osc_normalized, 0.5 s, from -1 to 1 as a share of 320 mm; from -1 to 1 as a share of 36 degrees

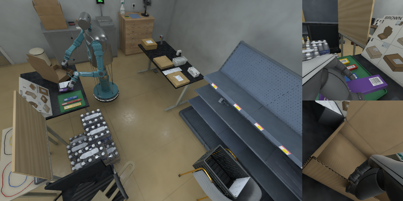R 466 -82 813, 4 -7 -100, 90 44 0, 0, tips 14 43 123, 21 53 125, 5 58 123. L 523 359 847, 69 -12 -71, -17 -98 0, 19, tips 15 -23 124, 15 -70 125, 7 -44 68. Base. Camera 312 1677 2104, -42 -46 -78, -85 50 16

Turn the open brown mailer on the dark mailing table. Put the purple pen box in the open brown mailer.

[-0.101, 0.153, 0.001, 0.320, 0.099, -0.439, 1.00, 0.006, -0.003, 0.000, 0.000, 0.000, 0.000, -0.001, -0.004, -0.003, 0.012, -0.079, 0.056, 0.004, 0.002, -0.199, 0.92, 0.005, -0.001, 0.000, 0.000, 0.000, 0.000, 0.000, 0.000, 0.000, 0.000, 0.000, 0.000]
